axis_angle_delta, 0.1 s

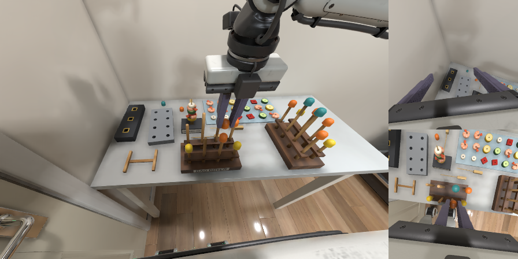R 389 -121 216, 14 -2 -99, -5 -100 1, 23. L 611 155 483, 52 25 -82, 42 -91 0, 128. Camera 149 -9 460, 67 -8 -74, -11 -99 0

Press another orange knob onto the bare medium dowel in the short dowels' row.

right position: -0.7 4.1 -0.2; rotation: 0.19 0.08 -0.98 2.6; gripper: 0.0
left position: 0.0 0.0 0.0
